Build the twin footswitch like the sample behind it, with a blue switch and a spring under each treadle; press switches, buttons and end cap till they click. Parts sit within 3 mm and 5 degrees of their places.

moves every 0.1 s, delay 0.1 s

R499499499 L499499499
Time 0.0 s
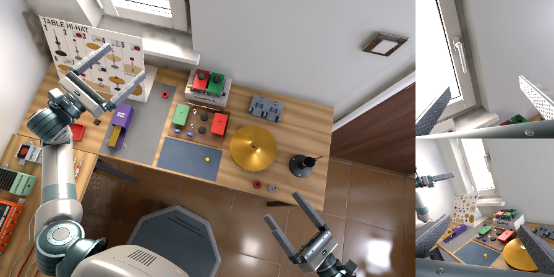C575 R561689250445507583577542547128e585757154 L448653349565507576576501435128e365722309

R500497499 L499497499
R500493499e500494501 L499493499e501495500
R500487499e500487501 L499487499e501488500
R499479499e499480500 L500479499e501481499
R499472499e501473501 L499472499e501474500
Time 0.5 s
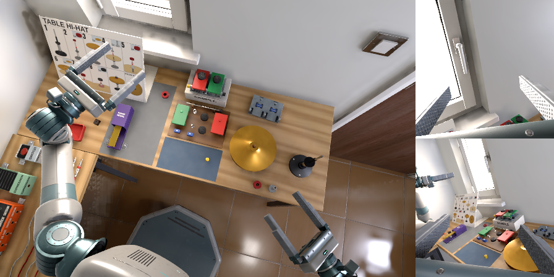C575 R561688250445507583577542547128e585756154 L448653349565507576576501435128e365721309

R499465499e504468502 L500465499e501467503
R500464499e505466502 L499464499e501465503
R500466499e503468501 L500465499e501467502
R499467499e502468501 L499466499e501468501
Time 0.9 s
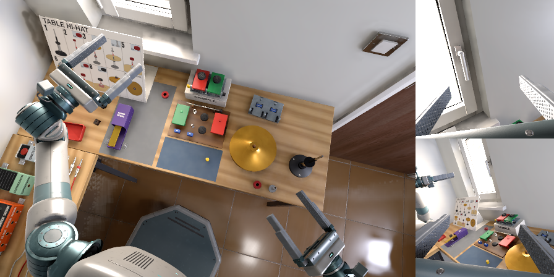C575 R561678250445507583577542547128e586747155 L448643349565507576576501435128e366712310

R499468499e501469501 L500468498e501469501
R499469499e500471501 L499469498e501471500
R499470499e499471501 L500470498e500472500
R500470499e499471500 L499470499e500472499
